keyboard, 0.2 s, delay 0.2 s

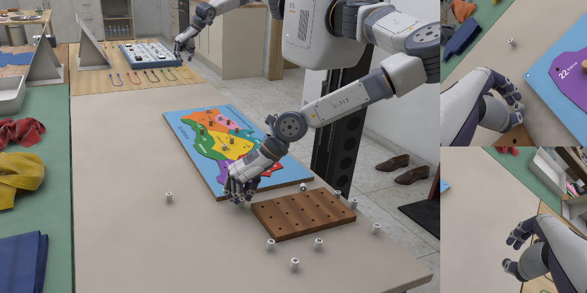R -154 380 1608, 0 100 0, -93 0 -35, 23, tips 15 28 124, 24 66 125, 6 66 125, -10 40 66, -21 40 59. L 61 521 738, 0 100 0, 99 0 16, 15, tips 15 -32 124, 24 -63 125, 6 -62 125, -10 -40 66, -21 -39 60. Base. Camera 549, 1 46 89, 100 -1 0

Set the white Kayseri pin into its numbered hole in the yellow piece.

L> x7 thumb 0 -1 0
